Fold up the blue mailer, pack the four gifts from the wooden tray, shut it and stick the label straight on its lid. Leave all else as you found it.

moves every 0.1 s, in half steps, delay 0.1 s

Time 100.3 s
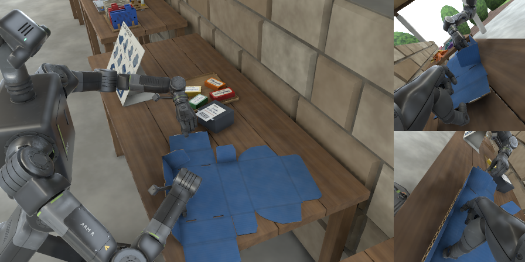C538 R473741461500600502482498598067t518489622i515598626m506544575r490540566l479539560e445698369 L473734541510592462478540589030t516484607i516423608m506456574r490460566l479461560e392685580

L503478474492500499500
L503486478
L502494484
L502498488
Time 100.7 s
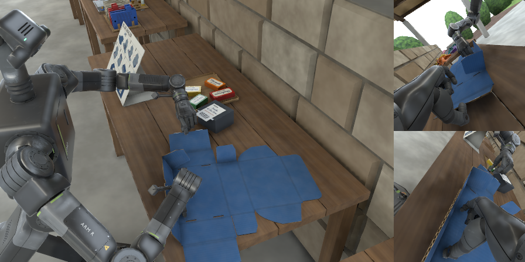C538 R473741461500600502482498598067t518489622i515598626m506544575r490540566l479539560e445698369 L473729538511590457478544587029t516484607i516423608m506456574r490460566l479461560e392685580

hold
hold
hold
hold
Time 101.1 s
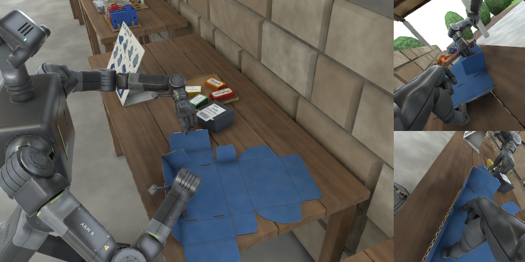C538 R473741461500600502482498598067t518489622i515598626m506544575r490540566l479539560e445698369 L473728538511590457478544587029t516484607i516423608m506456574r490460566l479461560e392685580

Lt501500500
Ri500497500
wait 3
Ri500496501
Ri500495501
Ri501494502 Lt501500500
hold
Ri501493502
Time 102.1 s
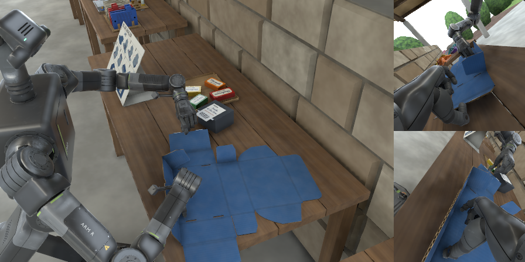C538 R473741461500600502482498598067t518489622i515598625m506544575r490540566l479539560e445698369 L474728538511590457478544587029t516484607i516423608m506456574r490460566l479461560e392685580

L501504492
Ri500494501
Rt501503500
Ri500495501 Lt501499500
hold
Ri501496501
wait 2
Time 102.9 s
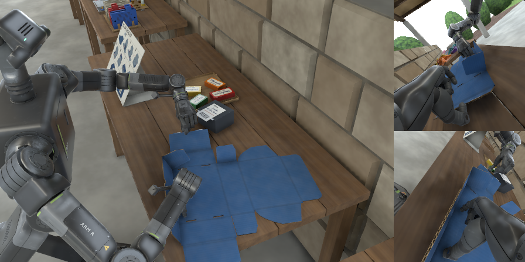C538 R473741461500600502482498598067t518489622i516598626m506544575r490540566l479539560e445698369 L474728538511590457478544587029t516484607i516423608m506456574r490460566l479461560e392685580

Ri500496501
Ri500497501
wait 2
Ri500499500
Ri500500499
Ri500501499
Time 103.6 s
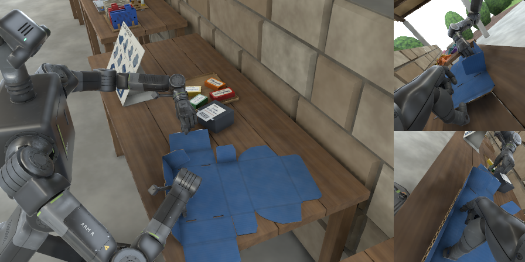C538 R473741461500600502482498598067t518489622i515598626m506544575r490540566l479539560e445698369 L474728538511590457478544587029t516484607i516423608m506456574r490460566l479461560e392685580

Ri500502499 Lt501499499
Rt500503501
Ri501500500
Ri500499500
